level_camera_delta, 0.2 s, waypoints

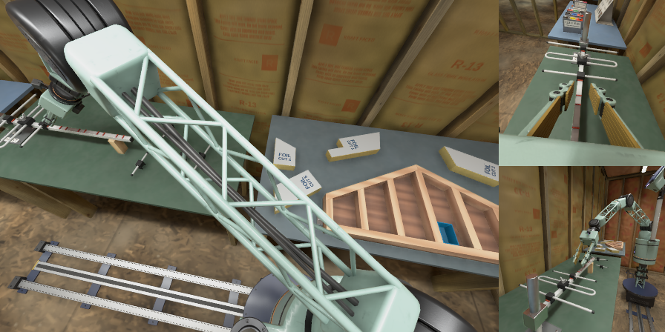R -815 625 652, -75 64 17, 21 -1 98, 42. Base. Camera 799, 0 84 55, 100 0 0

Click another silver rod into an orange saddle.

R555496489499500498500 B500500500
